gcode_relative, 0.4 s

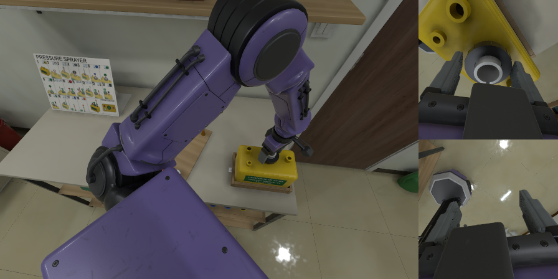R 416 -569 465, 0 0 -100, 0 -100 0, 94. L 485 134 174, 0 0 -100, 99 -17 0, 77. Base. Head 48 56. Camera 98 53 747, 37 42 -83, 74 -67 0

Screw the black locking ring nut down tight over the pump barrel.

T2 G91 G1 X0.4 Y-0.1 Z0.0 A0.0 B0.0 C-5.8 S63.3
